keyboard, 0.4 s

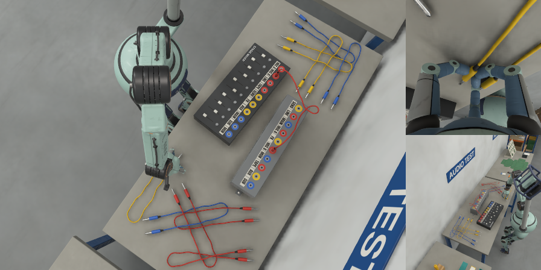R -125 1294 148, 12 98 18, -83 1 55, 9, tips 0 -16 131, 7 8 129, -6 8 129. Base. Camera 2143, 0 98 21, 100 0 0

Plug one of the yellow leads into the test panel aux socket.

> x9 thumb 0 1 -1 index -1 -3 -3 middle 1 -3 -2
